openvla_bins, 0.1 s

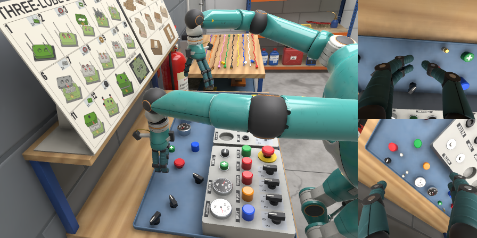R 76 -171 1059, 8 84 54, 59 39 -70, 126, tips 0 -75 146, 12 74 147, -12 74 147. L -47 147 815, 7 84 54, 18 -54 82, 16, tips 0 17 145, 12 -16 146, -12 -16 146. Base. Camera 1435, -8 -84 -54

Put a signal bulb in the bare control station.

128 128 128 128 128 128 255 128 128 128 128 128 128 128 128 128 127 121 140 128 115 125 32 128 128 128 128 128 128 128 128 128 128 128 128
